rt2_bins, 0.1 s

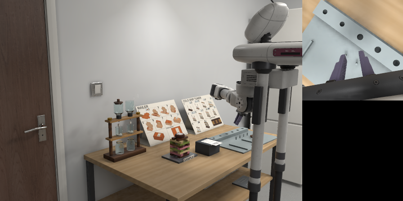R 552 -486 907, 29 29 -91, 70 -71 0, 30. Base. Camera -399 1370 1419, 69 -70 -17, -71 -70 -1

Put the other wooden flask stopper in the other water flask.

0 115 112 125 128 128 128 186 128 128 128
